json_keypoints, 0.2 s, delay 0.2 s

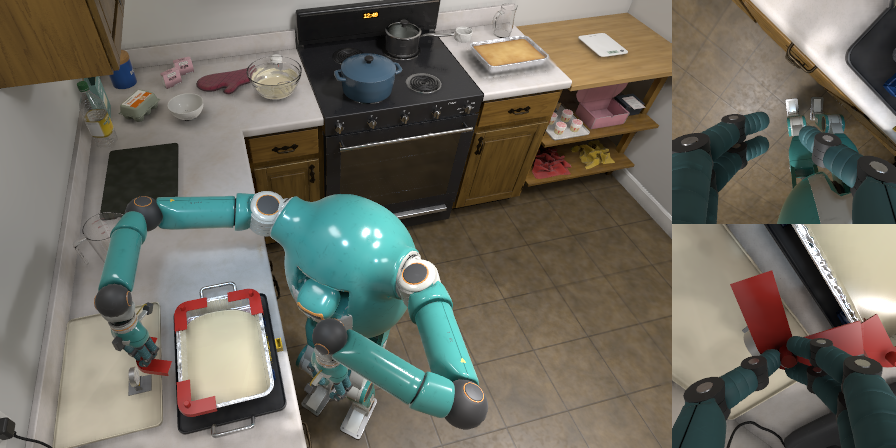R 516 -295 1053, 7 3 -100, -19 98 1, 3, tips 0 -10 145, 12 11 147, -12 8 146. L 338 149 1057, 3 0 -100, -11 -99 0, 24, tips 0 21 146, 12 -20 146, -12 -20 147. Base. Camera 744 404 2187, -57 -34 -75, -51 86 0
{"right": {"points": [506.8, -297.9, 1172.7, 517.7, -305.7, 1052.9, 513.4, -283.5, 1053.2], "thumb": [0.0, -10.2, 145.3], "index": [11.5, 10.7, 146.7], "middle": [-11.5, 8.2, 146.1]}, "left": {"points": [335.2, 148.7, 1176.5, 335.8, 126.4, 1056.5, 340.8, 170.6, 1056.6], "thumb": [0.0, 21.4, 145.7], "index": [11.5, -20.2, 146.2], "middle": [-11.5, -20.1, 146.6]}, "base": [0.0, 0.0, 0.000]}

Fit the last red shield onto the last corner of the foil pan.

{"right": {"points": [483.7, -211.1, 1172.2, 495.4, -212.4, 1052.4, 482.4, -197.2, 1052.6], "thumb": [0.0, 1.7, 140.1], "index": [11.5, 0.4, 142.6], "middle": [-11.5, 0.9, 143.2]}, "left": {"points": [335.5, 148.7, 1176.2, 336.0, 126.5, 1056.2, 341.0, 170.5, 1056.3], "thumb": [0.0, 22.0, 145.7], "index": [11.5, -20.8, 146.2], "middle": [-11.5, -20.2, 146.4]}, "base": [-0.1, 0.0, 0.000]}
